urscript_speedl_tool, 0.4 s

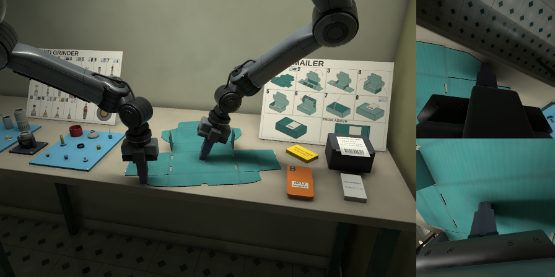R -26 528 897, -38 93 -2, 92 38 4, 0. L -197 531 775, -1 100 0, -100 -1 -4, 0. Base. Camera 543, -1 46 89, 100 2 0

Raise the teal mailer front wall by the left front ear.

speedl(in_tool([0.000, 0.000, 0.001, 0.00, 0.00, 0.00]), a=5) # right
rq_move(255) # right
speedl(in_tool([0.000, -0.011, -0.050, 0.00, 0.00, 0.00]), a=5) # left
rq_move(255) # left
set_base([0.000, 0.000, 0.000])
